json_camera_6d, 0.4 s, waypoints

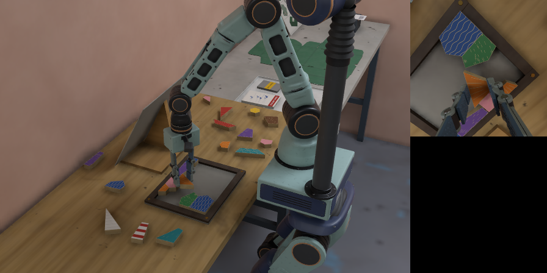R -70 129 1701, 1 84 54, -85 28 -44, 35. Base. Camera 1086, -1 -84 -54
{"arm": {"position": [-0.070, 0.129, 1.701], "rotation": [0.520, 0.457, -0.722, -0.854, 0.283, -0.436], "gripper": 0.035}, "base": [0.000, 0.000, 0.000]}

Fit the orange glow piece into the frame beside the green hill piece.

{"arm": {"position": [-0.070, 0.143, 1.711], "rotation": [0.519, 0.457, -0.722, -0.855, 0.283, -0.435], "gripper": 0.029}, "base": [0.000, 0.000, 0.000]}
